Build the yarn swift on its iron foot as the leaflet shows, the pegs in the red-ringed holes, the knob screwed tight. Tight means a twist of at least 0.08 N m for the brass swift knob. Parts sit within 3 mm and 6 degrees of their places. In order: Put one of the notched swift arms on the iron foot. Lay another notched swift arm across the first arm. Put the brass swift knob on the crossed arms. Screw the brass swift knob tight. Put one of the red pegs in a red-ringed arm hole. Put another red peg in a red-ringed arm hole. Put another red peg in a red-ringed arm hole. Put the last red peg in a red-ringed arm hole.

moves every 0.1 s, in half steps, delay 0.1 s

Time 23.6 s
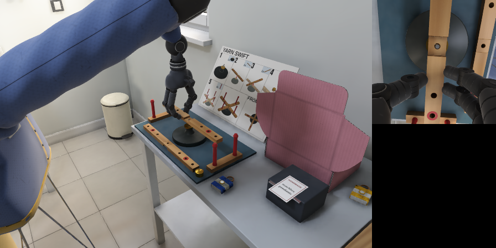C530 R493627492501600501418502443022t500479676i515523678m485523678e497509388

R498508501
R498508501
R498506501
R498508501
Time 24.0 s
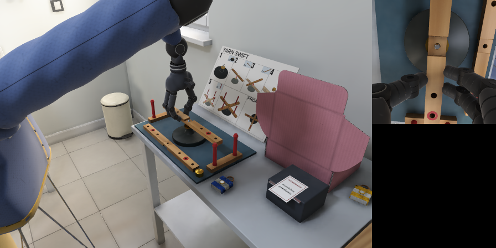C530 R493629492501600501418502443022t500479676i515523678m485523678e498510388

R498508501
R498506501
R498502501
hold
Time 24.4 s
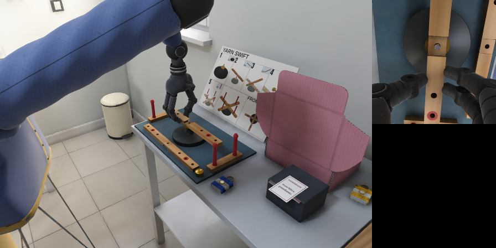C530 R493630492501600501418502443022t500479676i515523678m485523678e498511388

hold
Rt500519492i500483494m500483494
Rt500507498i500494499m500494499
Rt500499500i500501500m500501500
Rt500498500i500502500m500502500
Rt500497500i500503500m500503500
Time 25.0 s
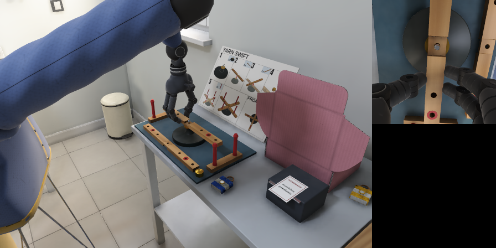C530 R493630492501600501418502443026t500477676i515525678m485525678e498511389

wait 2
Rt500498500
R496496501t500497500
R496478501
R493460498
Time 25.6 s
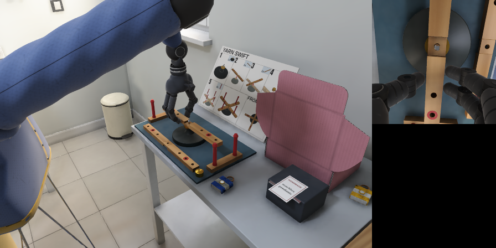C530 R493630492501600501418502443032t500473676i515527678m485527678e498510388

R470456481
R443466461e496476467
R430478449e498480460
R427492448499500503500e503492463
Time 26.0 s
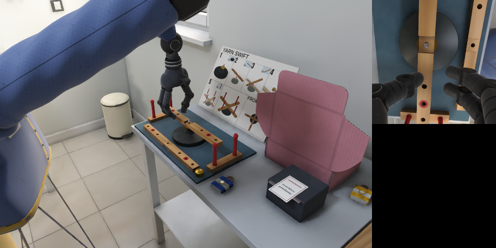C530 R486622487502600501418502443033t500472676i515527678m485527678e497505382

R434520454e511512477
R451542465497500503500
R470550483
R485542495499500503500
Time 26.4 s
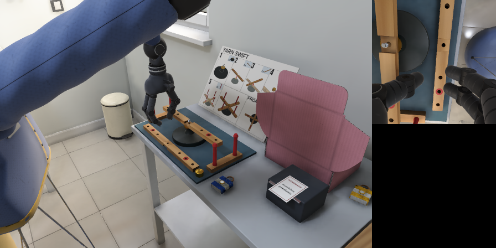C530 R475626479501600501418501443033t500472676i515527678m485527678e498506379

R496522500
R497506499
hold
hold
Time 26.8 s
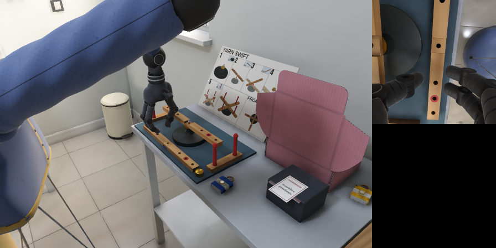C530 R473632478500600500417500444033t500472676i515527678m485527678e500510379

R494520500499500503500
R491540499497500503500
R492548501497500503500
R494544502
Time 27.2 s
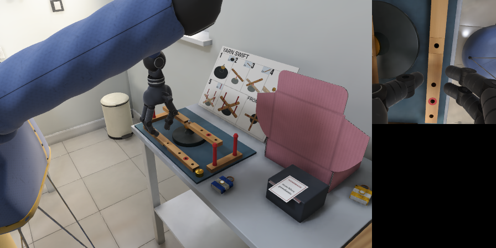C530 R472637477498600499418498444033t500472676i515527678m485527678e502515381

R496534501e507522508
R496524500
R496512501
hold
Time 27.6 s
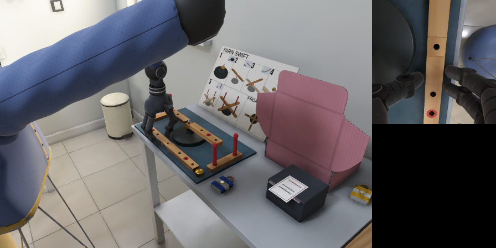C530 R472644477498600499417497444033t500472676i515527678m485527678e503518383

hold
Rt500504501i500495500m500495500
hold
Rt500504500i500495500m500495500
Rt500506500i500494500m500494500
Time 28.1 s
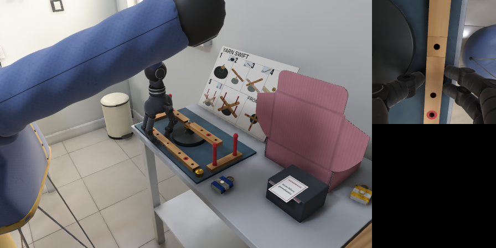C530 R472644477498600499417498444027t500474677i515524678m485523678e503518383

Rt500503500i500499500m500498500
Rt500512496i500492497m500493497
Rt500522491i500485494m500485494
Rt500530486i500479491m500479491
R496490500t500528487
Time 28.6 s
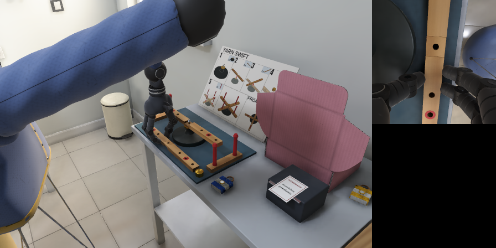C530 R472644478499600499417498444023t500476677i515521678m485521678e503518383

R496470500498496501500i500479492m500479492
R492448496498486501500
R486434492500470500500t500527488
R483428489500458500500
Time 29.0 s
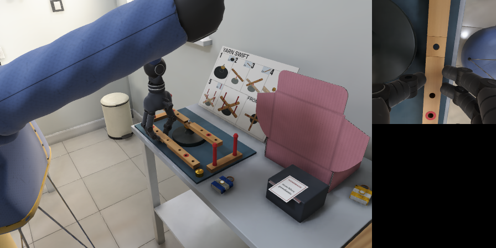C530 R471638477498600498421498438022t500477676i515521678m485521678e501512380

R484432485500450500500e476442477
R486438484500448500500
R488442485498448501500
R493446486498450501500
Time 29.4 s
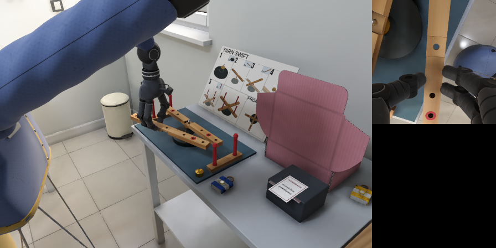C530 R468624473499600499448499414022t500477676i515521678m485521678e496501376

R500450487498450501500
R507454491500448500500
R518460496500448500500e481466484
R526476501500450500500e484474491
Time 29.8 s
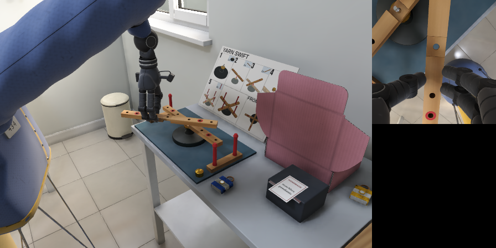C530 R469615471500600499483499401022t500477676i515521678m485521678e492493371

R534494505500450500500
R538512505499450498500
R541522506499448498500
R543530507499448498500
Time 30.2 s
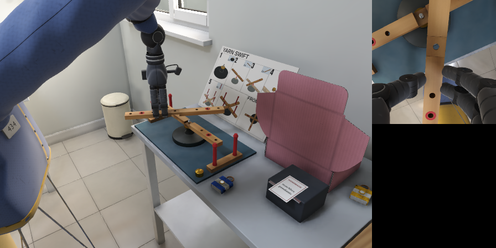C530 R477615471500600498519498402022t500477676i515521678m485521678e491491372

R551534511499448498500
R549534512499456498500e506512517
R538532511500468500500e506512517
R525522510499480498500
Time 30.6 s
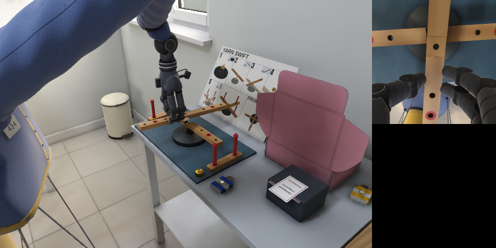C530 R487622473501600498551498414022t500477676i515521678m485521678e492494375

R510510505
hold
hold
R498498501502500499500
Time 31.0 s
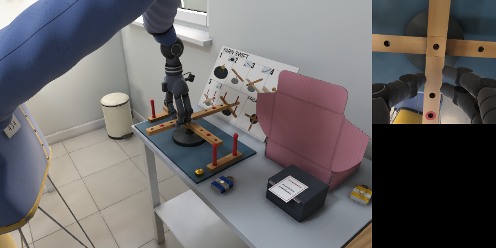C530 R489624474501600497556497417022t500477676i515521678m485521678e492494376

hold
hold
R496500501
R494504502500498500500
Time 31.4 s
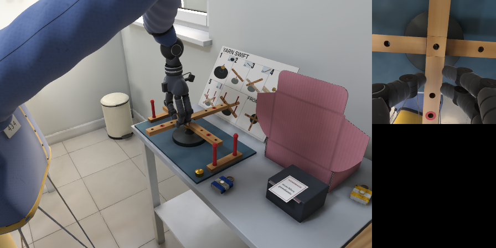C530 R490625474501600498556498417022t500477676i515521678m485521678e492494376

R496506500500496500500
R498504501
R498502501
R496502501
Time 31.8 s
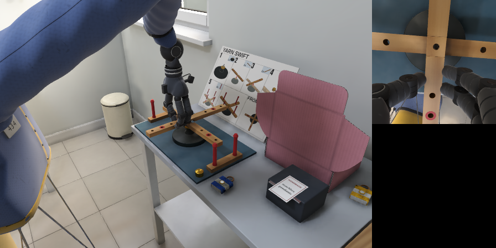C530 R489626474501600498558498419022t500477676i515521678m485521678e493495376

R496502501
R498504501
R498506501
R498506501
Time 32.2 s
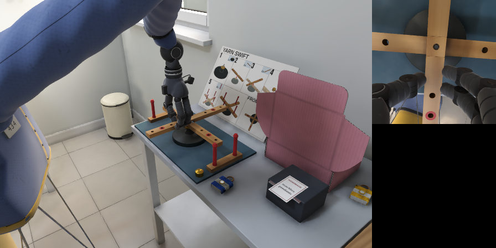C530 R489627474501600498558498418022t500477676i515521678m485521678e493496376

R498502501
R499500503
R497500503i500478491
R496500501
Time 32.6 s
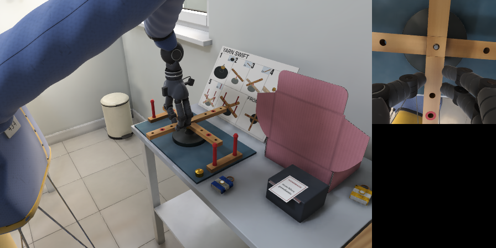C530 R489628474501600498558498418022t500477676i515521678m485521678e494497377

hold
R497498499
hold
R501498502
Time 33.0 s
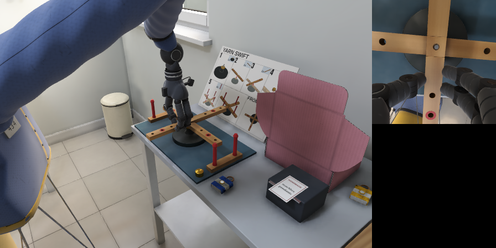C530 R489629474501600498558498418022t500477676i515521678m485521678e494497376

R501500502
R499504503
R496506501
R496506501
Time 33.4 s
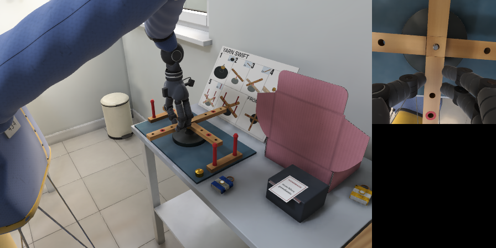C530 R489630474501600498558498418022t500477676i515521678m485521678e494497377

hold
hold
hold
R498500501t500516494i500482494m500483494
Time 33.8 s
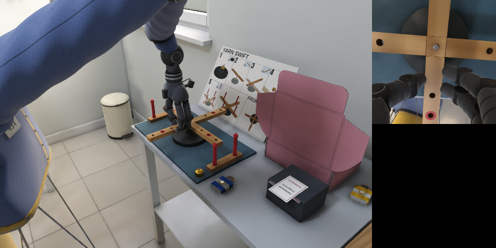C530 R489630474501600498558498418022t500477676i515521678m485521678e494498377

Rt500503502i500502503m500503503
Rt500468508i500531507m500532507
Rt500448505i500553505m500553505
Rt500442499i500553500m500553500
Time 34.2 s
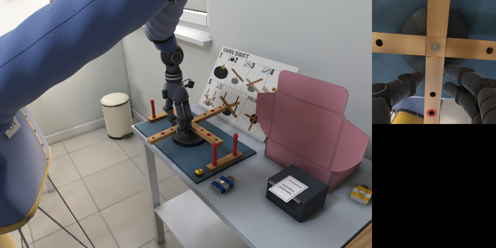C530 R489631474501600498558498418052t500462683i515536684m485536684e494498377

Rt500459493m500534496
Rt500478493i500524493m500524493
Ri500515495
Rt500497499
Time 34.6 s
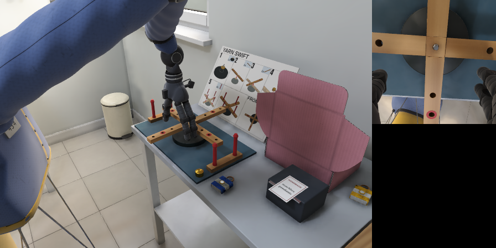C530 R489631474501600498558498418152t500410677i515586679m485587679e494498377

Rt500499500m500504499
Rt500499500
R497492503t500504500i500496500m500495500
R497472503t500512500i500488500m500488500
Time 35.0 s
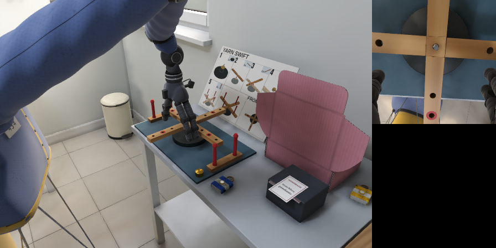C530 R489630474501600498558498418152t500409677i515589678m485589678e494498377

R499450498500502500500i500488500m500488500
R506438476500506500500t500510499i500489499m500489499
R514446452500510500500t500507500i500489500m500489500
R527470424500516500500t500506500i500489500m500489500e499488417
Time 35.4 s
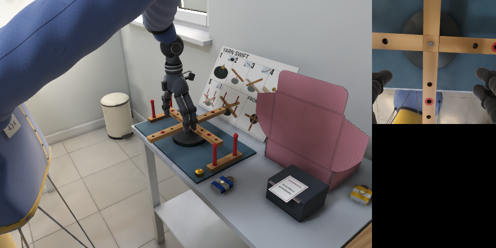C530 R490621471501600498556498417131t500422677i515575678m485575678e492493373

R534496406500518500500t500506500i500488500m500488500e506502406
R534514396501520502500t500507500i500489500m500488500e511514398
R535518398501520502500t500507500i500488500m500488500e509520398
R535520398500520500500t500508500i500488500m500488500e508524401
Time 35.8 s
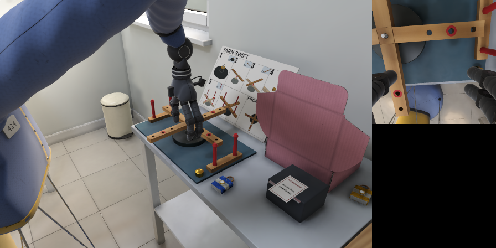C530 R499621448501600500542500409106t500431677i515560678m485559678e493493348

R533524400500518500500t500509500i500488500m500488500e505528404
R532532407500516500500t500509500i500488496m500488496e504530413
R527544417498514501500t500509499i500488490m500488490e505534428
R517546447498510501500t500509500i500487485m500487484
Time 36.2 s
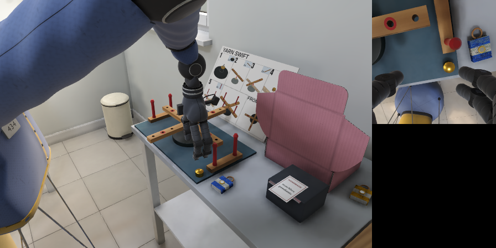C530 R506629429500600500531500405079t500442677i515544674m485543674e494499329

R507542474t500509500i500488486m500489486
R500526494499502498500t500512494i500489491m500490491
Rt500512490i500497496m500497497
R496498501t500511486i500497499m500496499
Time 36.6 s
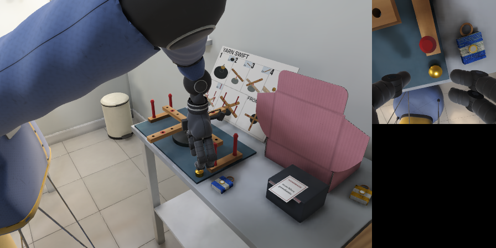C530 R507635425500600500529500404052t500456672i515530660m485531660e496503327

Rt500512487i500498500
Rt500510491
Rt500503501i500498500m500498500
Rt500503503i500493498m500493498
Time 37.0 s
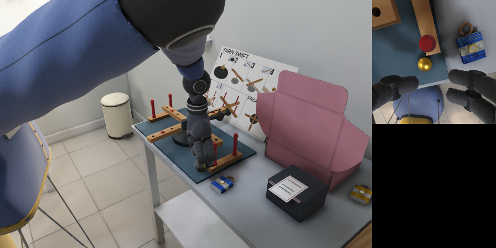C530 R507635425500600500529500404038t500468660i515529660m485529660e496503327

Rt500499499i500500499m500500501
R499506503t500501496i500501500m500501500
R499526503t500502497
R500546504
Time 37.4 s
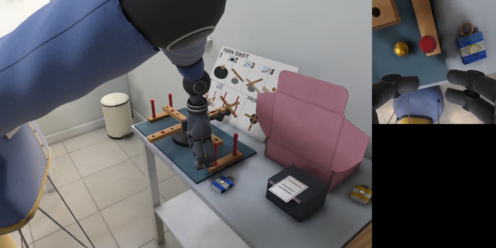C530 R507637425500600500529500404037t500468659i515528660m485528660e497505328

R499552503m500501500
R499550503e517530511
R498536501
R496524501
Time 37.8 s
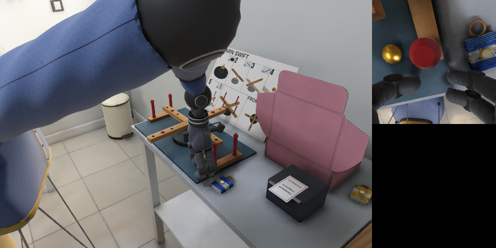C530 R507648425500600500529500404036t500470659i515528660m485528660e500511330

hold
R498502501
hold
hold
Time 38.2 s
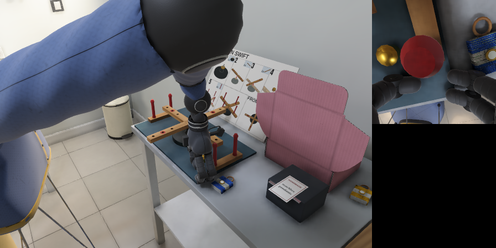C530 R507649425500600500529500404036t500470659i515528660m485528660e500512330

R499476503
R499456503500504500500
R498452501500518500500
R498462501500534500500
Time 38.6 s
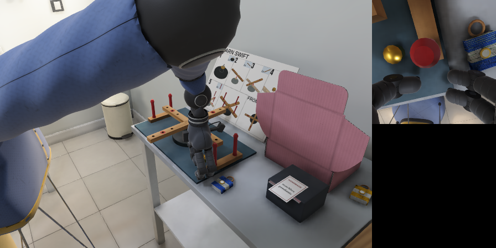C530 R507644426500600500526500404036t500470659i515528660m485528660e499510329

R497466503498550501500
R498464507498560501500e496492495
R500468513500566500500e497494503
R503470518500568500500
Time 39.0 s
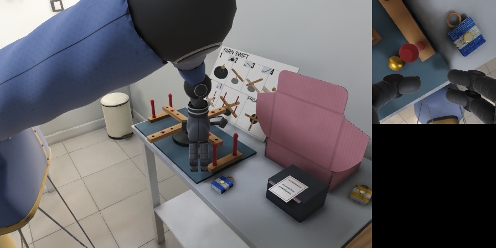C530 R507637426500600500489500401036t500470659i515528660m485528660e498508328

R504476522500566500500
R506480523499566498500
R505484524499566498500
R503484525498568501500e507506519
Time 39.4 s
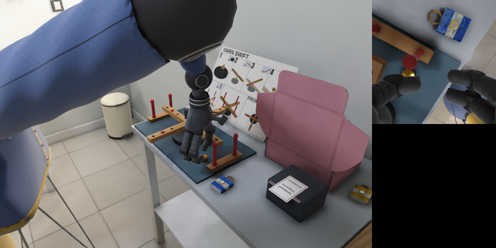C530 R509632431500600500439500421036t500470659i515528660m485528660e499508330

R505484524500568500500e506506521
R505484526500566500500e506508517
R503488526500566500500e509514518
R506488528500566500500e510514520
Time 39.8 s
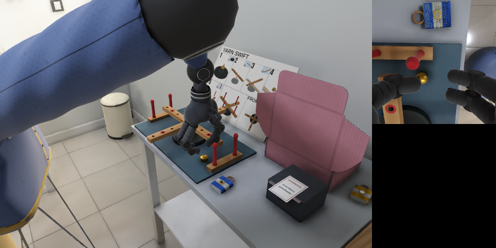C530 R510630436500600500409500458036t500470659i515528660m485528660e500509334

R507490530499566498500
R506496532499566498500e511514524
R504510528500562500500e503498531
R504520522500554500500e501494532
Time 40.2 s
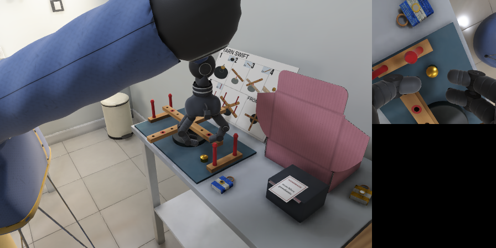C530 R512630442499600500400500504036t500470659i515528660m485528660e501510340

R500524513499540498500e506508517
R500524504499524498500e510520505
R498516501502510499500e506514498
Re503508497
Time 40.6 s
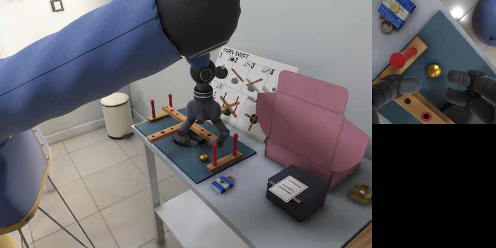C530 R512635443500600500403500525036t500470659i515528660m485528660e502511342

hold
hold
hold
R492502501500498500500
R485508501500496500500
